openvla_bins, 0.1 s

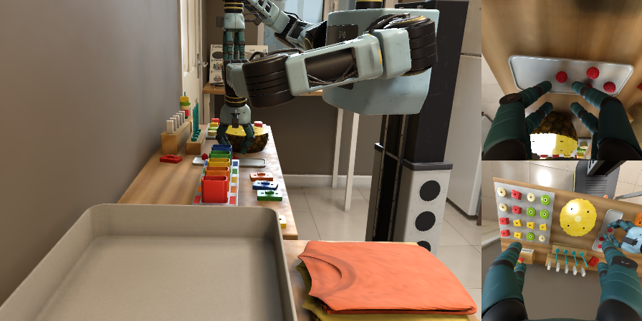R -24 -329 1352, -1 96 29, 16 29 -94, 112, tips 19 -66 131, 19 66 131, -19 66 131, -19 -66 131. L -16 -40 1216, -1 86 51, -100 -2 0, 28, tips 19 22 131, 19 -22 131, -19 -22 131, -19 22 131. Base. Camera 367, 1 -96 -29

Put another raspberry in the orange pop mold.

128 128 128 128 128 128 255 128 128 128 128 128 128 128 128 128 128 128 128 128 133 130 128 128 128 63 128 128 128 128 128 128 128 128 128 128 128 128 128 128 128
